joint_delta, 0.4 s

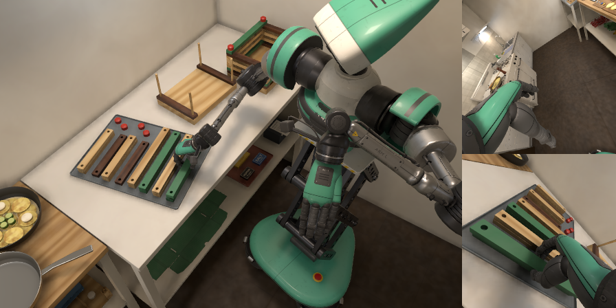R joints -10 41 -7 118 1 -93 83, 370 -381 43, -1 0 -100, 46 -89 0, 25, tips 15 27 124, 24 67 126, 6 67 125, -10 41 58, -21 41 53. L joints 107 53 -71 121 75 -115 87, 409 198 450, 0 1 -100, -87 -50 0, 96, tips 15 12 123, 21 -106 124, 4 -106 125, -13 -107 122, -28 -104 102. Torso joints 387. Base. Camera 851 445 1244, -41 -48 -77, -74 67 -3

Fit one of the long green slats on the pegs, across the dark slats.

R550533563599575363448485t501511497i499493498m500493498r500501499l500501498 L499500499500499501500500 T501 B500500500
